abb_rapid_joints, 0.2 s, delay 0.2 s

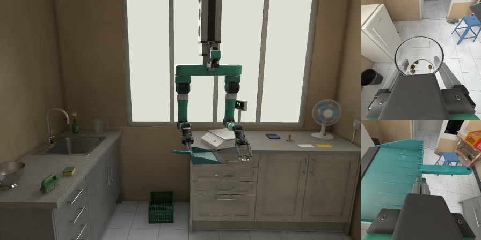R joints 0 -10 118 0 -52 -1, 419 -201 1093, 84 0 -55, 0 -100 0, 3. L joints 0 -16 115 0 -46 -1, 383 201 1048, 80 0 -60, 0 -100 0, 74. Torso joints 492. Base. Camera 2057 -432 1729, -97 10 -24, 10 99 0
T_ROB_R: MoveAbsJ [0.4,-9.7,118.3,0.4,-51.6,-0.6], vmax, fine, tool0;
T_ROB_R: g_MoveTo 2.8;
T_ROB_L: MoveAbsJ [0.3,-15.5,115.3,0.5,-46.4,-0.8], vmax, fine, tool0;
T_ROB_L: g_MoveTo 73.8;
Set_torso [491.5];
Set_base [0.0,0.0,0.0];

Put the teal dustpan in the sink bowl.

T_ROB_R: MoveAbsJ [0.5,-9.8,118.3,0.7,-51.4,-0.6], vmax, fine, tool0;
T_ROB_R: g_MoveTo 0.0;
T_ROB_L: MoveAbsJ [0.4,-15.6,115.4,0.6,-46.4,-1.0], vmax, fine, tool0;
T_ROB_L: g_MoveTo 63.9;
Set_base [-21.0,-132.6,-6.5];
